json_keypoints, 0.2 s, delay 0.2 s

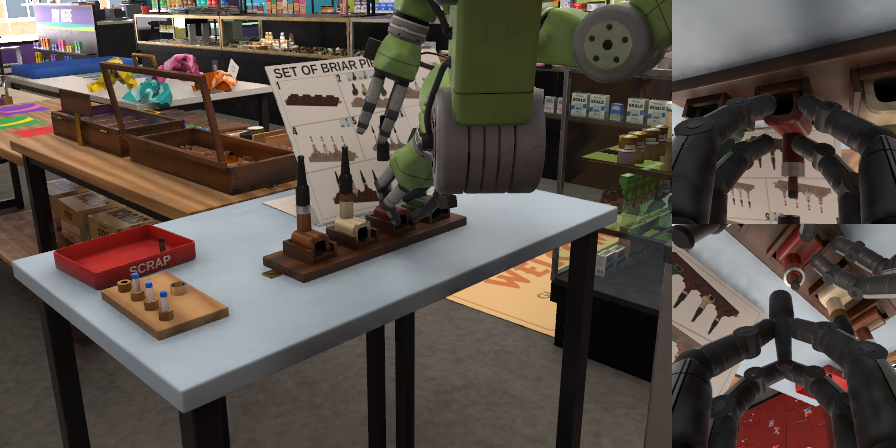R 513 -78 177, 24 24 -94, -70 71 0, 6, tips 19 -12 145, 18 11 146, -18 5 145, -18 -4 144. L 445 -77 63, 60 -22 -77, 34 94 -1, 16, tips 19 18 148, 18 -14 146, -18 -15 147, -18 15 147. Base. Camera -317 713 401, 72 -61 -32, -66 -75 -3
{"right": {"points": [483.8, -107.4, 289.6, 522.3, -87.6, 177.0, 503.8, -68.9, 177.0], "thumb": [18.8, -11.7, 145.2], "index": [18.4, 10.6, 146.1], "middle": [-18.4, 4.5, 144.5], "ring": [-18.4, -4.4, 144.5]}, "left": {"points": [373.7, -50.2, 155.5, 451.4, -60.2, 62.9, 439.1, -93.9, 63.1], "thumb": [19.0, 18.1, 147.8], "index": [18.4, -13.8, 146.4], "middle": [-18.4, -15.3, 147.3], "ring": [-18.4, 14.8, 147.1]}, "base": [0.0, 0.0, 0.000]}

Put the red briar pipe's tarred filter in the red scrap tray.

{"right": {"points": [515.0, -183.6, 295.9, 551.3, -161.7, 183.2, 537.2, -147.5, 183.2], "thumb": [18.7, 20.5, 124.9], "index": [18.4, -35.3, 109.3], "middle": [-18.4, -36.3, 109.8], "ring": [-18.4, 36.3, 109.8]}, "left": {"points": [400.5, -59.6, 237.2, 462.3, -54.2, 132.0, 450.2, -97.5, 132.3], "thumb": [18.3, 20.2, 146.6], "index": [18.4, -18.9, 146.5], "middle": [-18.4, -19.3, 146.3], "ring": [-18.4, 18.7, 146.5]}, "base": [0.1, 0.0, 0.000]}
